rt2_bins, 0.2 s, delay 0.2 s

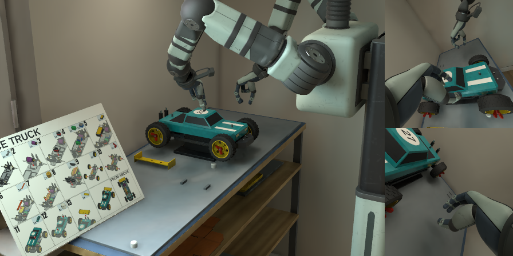R 432 -235 149, 0 0 -100, 100 -1 0, 23, tips 12 21 104, 20 57 105, 5 58 105, -9 34 55. L 455 32 207, -28 -18 -94, -44 89 -5, 20, tips 13 -16 105, 13 -61 105, 5 -36 62, -8 -34 56. Base. Camera -384 1565 772, 47 -81 -35, -87 -49 -1

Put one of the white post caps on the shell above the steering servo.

0 128 128 128 128 128 128 179 128 128 128 128 128 128 128 128 128 128 128 128 123 139 98 126 138 143 195 128 128 128 128 128 128 128 128 128 128 128 128 128 128 128
